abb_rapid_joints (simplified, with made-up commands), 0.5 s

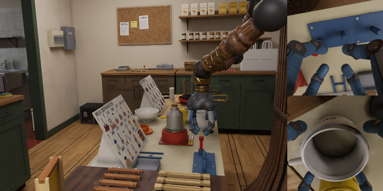R joints 80 48 -131 120 34 -85 38, 402 -207 858, 0 0 -100, 94 35 0, 147, tips 0 -83 179, 83 0 179, 0 84 179, -83 0 179. L joints 80 78 -133 127 52 -65 6, 396 364 932, -1 0 -100, -59 81 0, 46, tips 0 33 179, 33 0 179, 0 -33 179, -33 0 178. Torso joints 552. Base. Camera 382 1612 1337, 22 -96 -19, -98 -22 -3
T_ROB_R: MoveAbsJ [79.5,47.9,-130.5,119.8,34.2,-85.2,38.2], v10, fine, tool0;
T_ROB_R: g_MoveTo 147.4;
T_ROB_R: Set_thumb [0.0,-83.3,178.7];
T_ROB_R: Set_index [83.1,0.1,179.1];
T_ROB_R: Set_middle [-0.1,83.6,179.2];
T_ROB_R: Set_ring [-83.5,-0.3,179.2];
T_ROB_L: MoveAbsJ [80.1,78.4,-133.3,126.5,52.1,-65.2,5.7], v10, fine, tool0;
T_ROB_L: g_MoveTo 45.9;
T_ROB_L: Set_thumb [0.0,32.6,178.7];
T_ROB_L: Set_index [33.0,-0.1,179.2];
T_ROB_L: Set_middle [-0.3,-32.9,179.1];
T_ROB_L: Set_ring [-32.9,-0.4,178.5];
Set_torso [552.5];
Set_base [0.0,0.0,0.0];

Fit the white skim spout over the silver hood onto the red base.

T_ROB_R: g_MoveTo 114.8;
T_ROB_R: Set_thumb [0.0,-67.0,178.4];
T_ROB_R: Set_index [60.5,0.1,178.0];
T_ROB_R: Set_middle [-0.2,60.3,178.1];
T_ROB_R: Set_ring [-61.4,-0.3,178.2];
T_ROB_L: g_MoveTo 46.2;
T_ROB_L: Set_thumb [0.0,33.3,178.0];
T_ROB_L: Set_index [33.3,-0.1,179.2];
T_ROB_L: Set_middle [-0.2,-33.1,178.8];
T_ROB_L: Set_ring [-32.3,-0.7,178.7];
Set_base [0.0,0.1,0.0];
